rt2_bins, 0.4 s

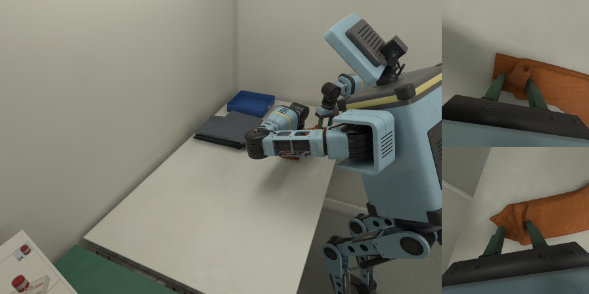R 446 -197 21, -1 0 -100, 36 93 0, 46. L 418 94 16, 1 1 -100, 57 -82 0, 46. Base. Camera -305 1108 839, 65 -52 -55, -64 -77 -2

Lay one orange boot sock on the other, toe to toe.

0 127 127 132 128 128 128 140 126 131 133 128 128 128 139 128 128 128
